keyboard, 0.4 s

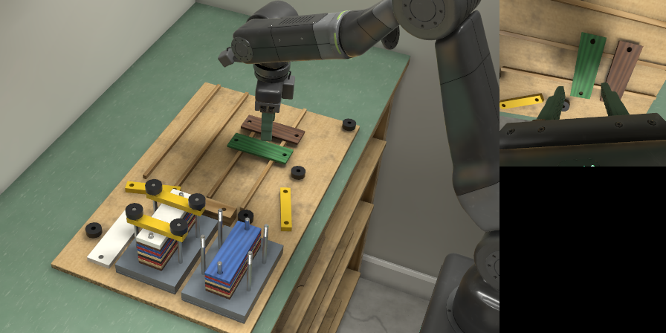R 62 914 1151, 0 100 -1, 12 1 99, 56. Base. Camera 1008, 2 66 75, 100 -3 0

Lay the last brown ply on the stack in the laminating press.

> d13 f25 w63 e15
